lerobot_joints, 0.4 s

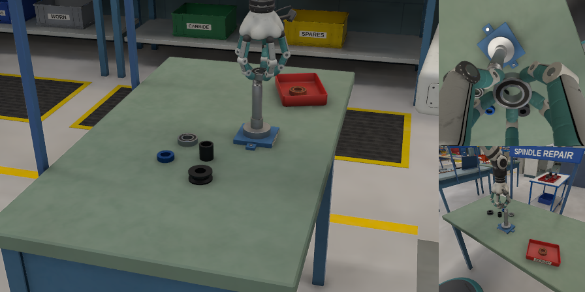R joints 13 33 109 0 38 -111, 553 -108 196, 0 0 -100, -14 99 0, 44, tips 0 -29 146, 29 -10 146, 18 25 146, -18 25 146, -28 -9 145. Torso joints 859. Base. Camera 91 1225 724, 35 -81 -46, -92 -39 -2
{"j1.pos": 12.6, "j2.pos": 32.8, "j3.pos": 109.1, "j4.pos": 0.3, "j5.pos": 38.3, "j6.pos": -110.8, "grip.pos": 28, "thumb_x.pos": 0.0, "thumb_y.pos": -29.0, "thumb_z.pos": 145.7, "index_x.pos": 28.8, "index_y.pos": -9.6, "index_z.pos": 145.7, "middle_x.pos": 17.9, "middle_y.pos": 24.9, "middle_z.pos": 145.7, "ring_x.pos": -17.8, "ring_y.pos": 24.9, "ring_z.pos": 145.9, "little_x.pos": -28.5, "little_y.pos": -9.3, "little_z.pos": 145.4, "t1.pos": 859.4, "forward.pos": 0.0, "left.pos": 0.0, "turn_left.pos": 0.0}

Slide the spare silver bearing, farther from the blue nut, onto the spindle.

{"j1.pos": 14.8, "j2.pos": 36.2, "j3.pos": 104.4, "j4.pos": 0.0, "j5.pos": 39.3, "j6.pos": -112.7, "grip.pos": 19, "thumb_x.pos": 0.0, "thumb_y.pos": -6.1, "thumb_z.pos": 133.7, "index_x.pos": -1.2, "index_y.pos": 1.3, "index_z.pos": 127.7, "middle_x.pos": -0.2, "middle_y.pos": -2.1, "middle_z.pos": 127.7, "ring_x.pos": 1.1, "ring_y.pos": -2.2, "ring_z.pos": 126.9, "little_x.pos": 0.5, "little_y.pos": 1.5, "little_z.pos": 128.5, "t1.pos": 859.5, "forward.pos": 0.1, "left.pos": -0.2, "turn_left.pos": 0.0}
